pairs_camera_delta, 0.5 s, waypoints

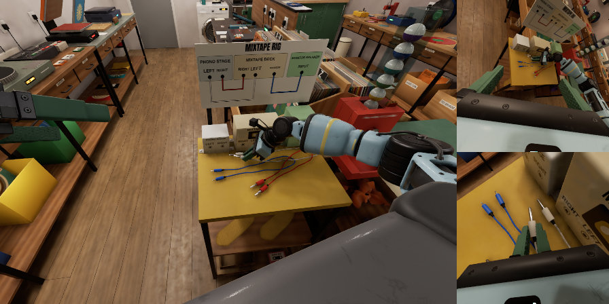R 71 17 755, -57 47 67, 24 -68 69, 14. L -213 -37 257, 41 -11 91, 89 -17 -42, 110. Base. Camera 1404, 0 -71 -70

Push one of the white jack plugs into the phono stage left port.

R: position x=-73 y=+26 z=-67 rotation rx=+0.0 ry=+24.6 rz=+24.2 grip=-13 | L: position x=+0 y=+1 z=+0 rotation rx=-0.1 ry=+0.0 rz=+0.0
